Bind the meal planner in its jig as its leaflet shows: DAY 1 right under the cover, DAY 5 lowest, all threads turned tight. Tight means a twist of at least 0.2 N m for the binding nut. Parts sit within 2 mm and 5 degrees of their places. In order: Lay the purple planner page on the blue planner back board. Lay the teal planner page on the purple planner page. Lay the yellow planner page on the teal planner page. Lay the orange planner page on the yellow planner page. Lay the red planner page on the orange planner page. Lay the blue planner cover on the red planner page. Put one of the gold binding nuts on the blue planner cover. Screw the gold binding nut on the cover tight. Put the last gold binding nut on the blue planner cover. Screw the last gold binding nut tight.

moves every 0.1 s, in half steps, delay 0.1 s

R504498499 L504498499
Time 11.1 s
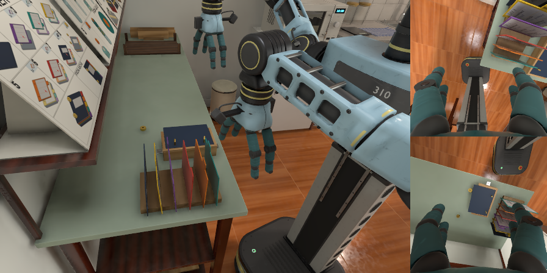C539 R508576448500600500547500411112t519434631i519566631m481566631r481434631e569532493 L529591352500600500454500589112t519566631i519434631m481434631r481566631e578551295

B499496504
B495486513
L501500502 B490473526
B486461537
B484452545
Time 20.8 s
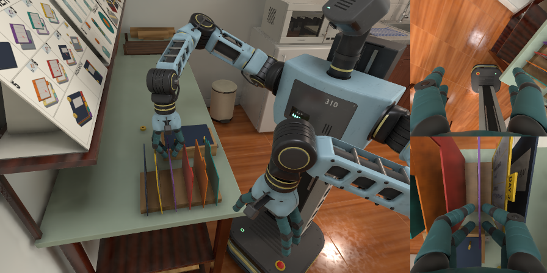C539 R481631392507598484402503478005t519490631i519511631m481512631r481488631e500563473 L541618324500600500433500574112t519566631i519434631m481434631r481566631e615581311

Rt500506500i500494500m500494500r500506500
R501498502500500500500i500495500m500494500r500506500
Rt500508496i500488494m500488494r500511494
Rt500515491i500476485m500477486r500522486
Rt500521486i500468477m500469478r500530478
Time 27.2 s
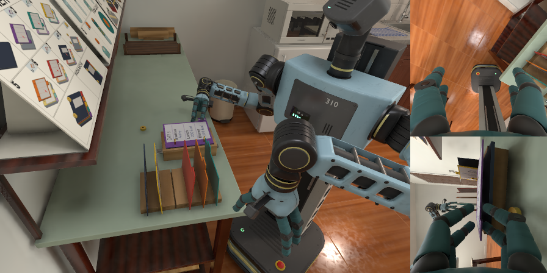C539 R501646460488516402492598517014t519485631i519515631m481513630r481485631e582646498 L541618324500600500433500574112t519566631i519434631m481434631r481566631e615581311

R488504560
R488472560
R490444547503498503500
R496426520508490509500
R502422487513480518500
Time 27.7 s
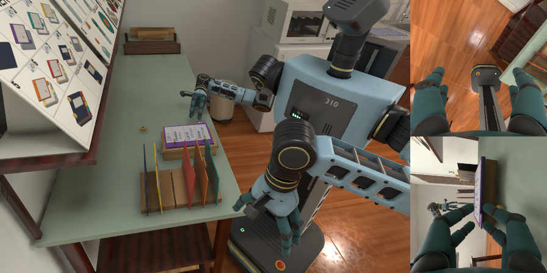C539 R499643471488518402492598519014t519485631i519515631m481515631r481485631e577643504 L541618324500600500433500574112t519566631i519434631m481434631r481566631e615581311

R510430453522466529500
R513442429530454538500
R514452412536446546500e429474537
R516456405540442550500e421450552
R519458402540440553500e405440552
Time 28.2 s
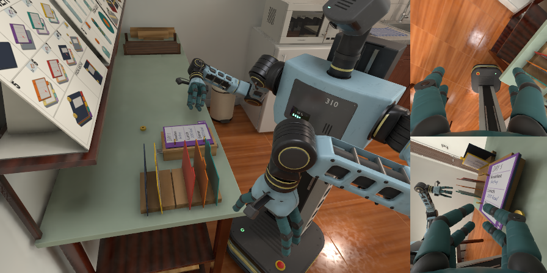C539 R500630459510537408462587531014t519485631i519515631m481515631r481485631e564638512 L541618324500600500433500574112t519566631i519434631m481434631r481566631e615581311

R521458401541438554500e389436542
R521458401541438554500
R520458399542440553500
R521458398541442552500
R521460398538442551500
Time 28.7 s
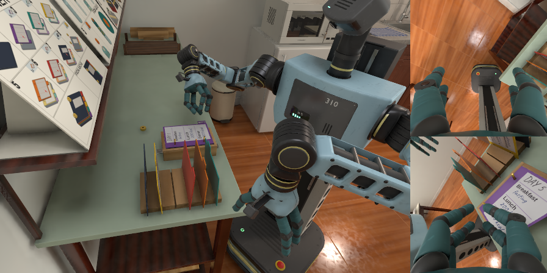C539 R504623439526570434420554526014t519485631i519515631m481515631r481485631e536621517 L541618324500600500433500574112t519566631i519434631m481434631r481566631e615581311

R523464394537444550500
R525472390536446548500
R527486380533448545500
R527500375532452544500
R527518380527458538500
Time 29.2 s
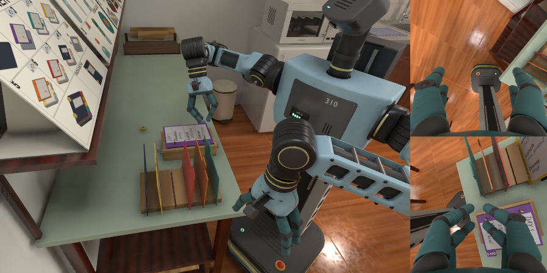C539 R508617416518593468402518498014t519485631i519515631m481515631r481485631e508582503 L541618324500600500433500574112t519566631i519434631m481434631r481566631e615581311

R524532398522464532500
R520546431512476521500
R512552461505486512500e484474440
R506552485e488504473
R502544496e490514488
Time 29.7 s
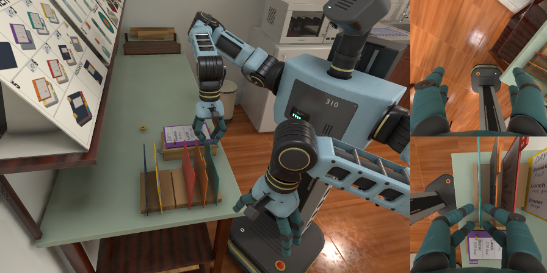C539 R512626399505599484402502479014t519485631i519515631m481515631r481485631e503564484 L541618324500600500433500574112t519566631i519434631m481434631r481566631e615581311

R502530499
hold
hold
hold
hold
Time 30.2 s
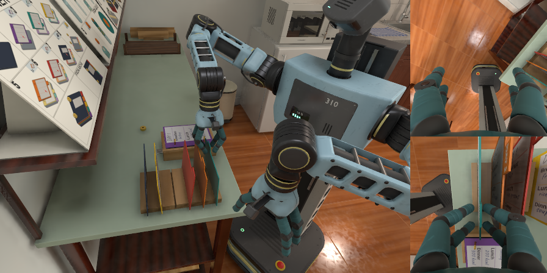C539 R512631399505598483402501478014t519485631i519515631m481515631r481485631e502566484 L541618324500600500433500574112t519566631i519434631m481434631r481566631e615581311

hold
hold
hold
R503502500t500504500i500495500m500495500r500505500
R503504500
Ri500495500m500495500r500505500
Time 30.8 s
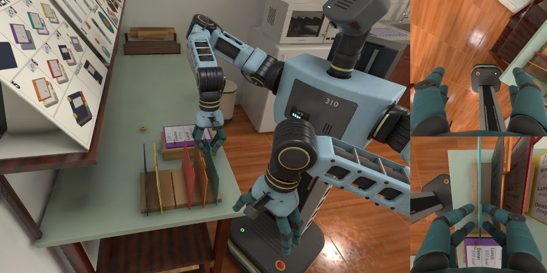C539 R512631399505598483402501478010t519487631i519513631m481513631r481487631e502566483 L541618324500600500433500574112t519566631i519434631m481434631r481566631e615581311

Rt500504500i500495500m500495500r500505500
Rt500504501i500495500m500495500r500505500
Ri500495500m500495500r500505500
Rt500501500i500499500m500499500r500501500
Rt500507496i500487494m500487494r500513494
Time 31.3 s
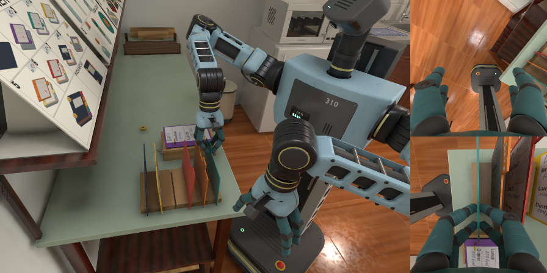C539 R512631399505598483402501478000t519492631i519508632m481508632r481492632e502566483 L541618324500600500433500574112t519566631i519434631m481434631r481566631e615581311

R501498502t500515491i500476485m500476485r500524485
R501490502t500520488i500468478m500469478r500532478
R499464508i500470479m500470479
R498436520r500530479
R492412541
R486400561
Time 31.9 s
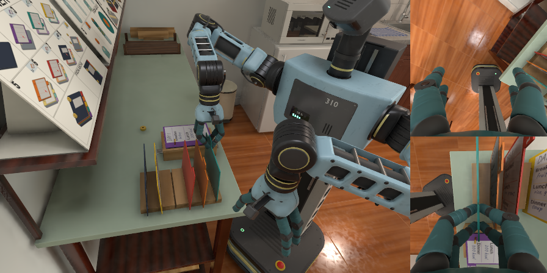C539 R511623402505598483402501479000t519493630i519506631m481506631r481494631e504566488 L541618324500600500433500574112t519566631i519434631m481434631r481566631e615581311

R482392581
R480390593
R479398596500502497500
R481414592499506493500
R483444582493516482500
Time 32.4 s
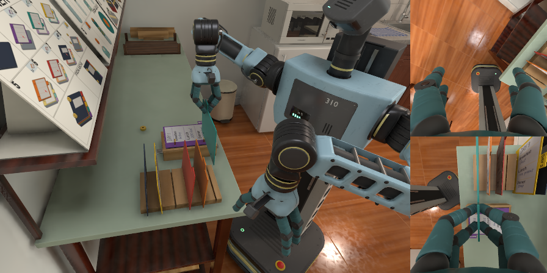C539 R507601420506598481402502480000t519493630i519506631m481506631r481494631e509574502 L541618324500600500433500574112t519566631i519434631m481434631r481566631e615581311

R488478573487526472500
R489514562478536461500
R493536556473544452500
R494550552469548448500e552648537
R495554549468552443500e569648528
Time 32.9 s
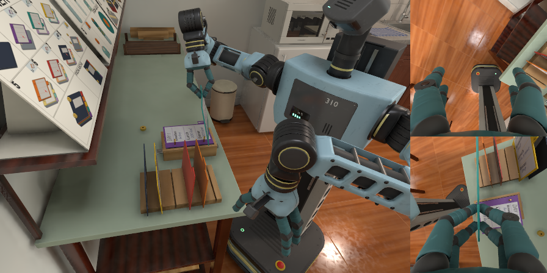C539 R504602433525588460404528502000t519493630i519506631m481506631r481494631e515600511 L541618324500600500433500574112t519566631i519434631m481434631r481566631e615581311

R496556548466554442500e585642520
R496554548466554442500e599622518
R497556549465554443500e615602518
R497556549465554443500e623588511
R497554549465554443500
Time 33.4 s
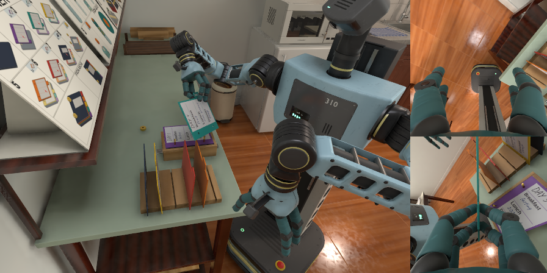C539 R503614443535559427431569523000t519493630i519506631m481506631r481494631e537626515 L541618324500600500433500574112t519566631i519434631m481434631r481566631e615581311

R499554548466552445500
R500556547468550446500
R501556544469548448500
R501560536473544452500
R502564527474540457500
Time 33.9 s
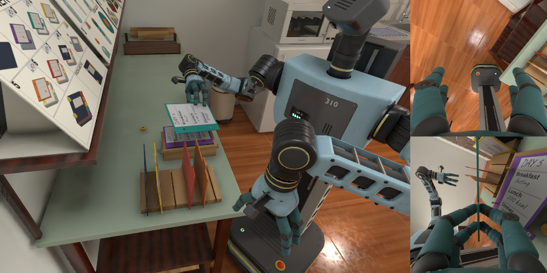C539 R502625452520526406473594521000t519493630i519506631m481506631r481494631e562639510 L541618324500600500433500574112t519566631i519434631m481434631r481566631e615581311

R503570513476536463500
R505570503480532467500
R506550498488520479500
R504526499495510488500
hold
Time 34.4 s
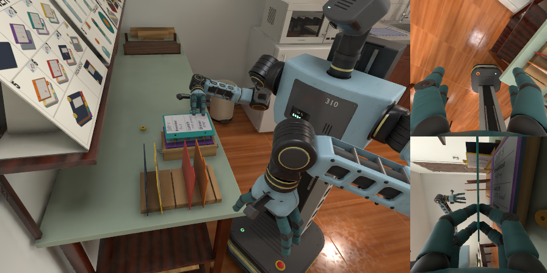C539 R502637453504511401497599510000t519493630i519506631m481506631r481494631e575644503 L541618324500600500433500574112t519566631i519434631m481434631r481566631e615581311

hold
hold
hold
R502504499504500502500
R502510499508500504500
R502512499511500504500
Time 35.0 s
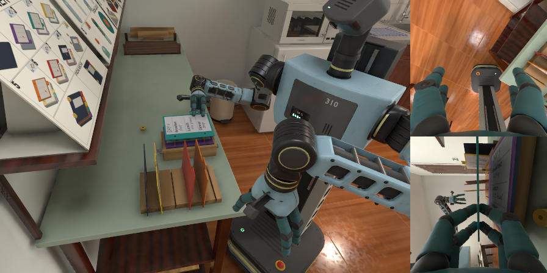C539 R502638453504512401498599512000t519493630i519506631m481506631r481494631e575643503 L541618324500600500433500574112t519566631i519434631m481434631r481566631e615581311

R502512499514500504500
R503504495524500506500
R504500492532500507500
R505496493526500506500
R503496497
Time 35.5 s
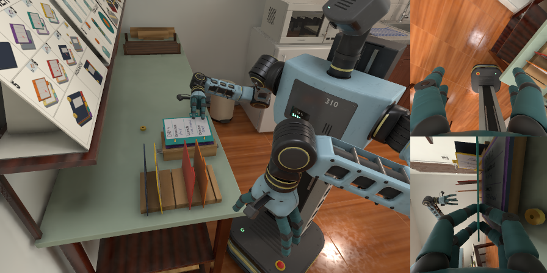C539 R502640452504528404494596527000t519493630i519506631m481506631r481494631e575641507 L541618324500600500433500574112t519566631i519434631m481434631r481566631e615581311

hold
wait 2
R503498500500500500500t500509495i500484491m500484491r500517491
R503496500t500501500i500500499m500500501r500499500
Rt500498500i500502500m500502500r500498500
Rt500496500i500504500m500504500r500496500
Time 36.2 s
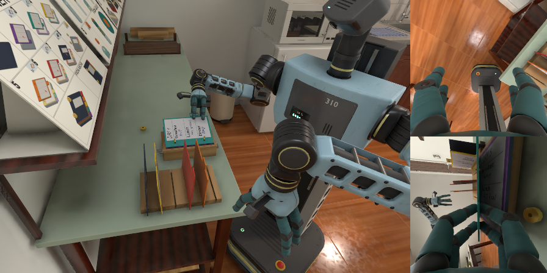C539 R502640452503531405493595531000t519492630i519508631m481508631r481492631e575640507 L541618324500600500433500574112t519566631i519434631m481434631r481566631e615581311

Rt500494500i500506500m500506499r500494500
R501500502t500494501i500506500m500506500r500494500
R501502510t500497501i500504500m500504500r500496500
R498504520
R495508528
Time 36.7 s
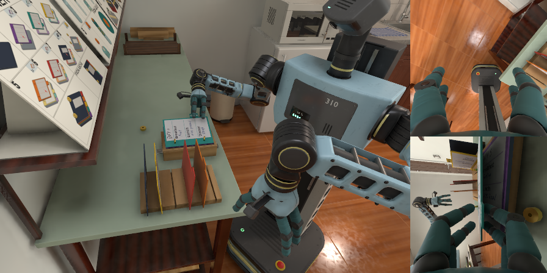C539 R502640453503531405493595531013t519486631i519515631m481514631r481486631e575640507 L541618324500600500433500574112t519566631i519434631m481434631r481566631e615581311

R494510534
R492512546
R490508556
R486498564
R488482566e481478524
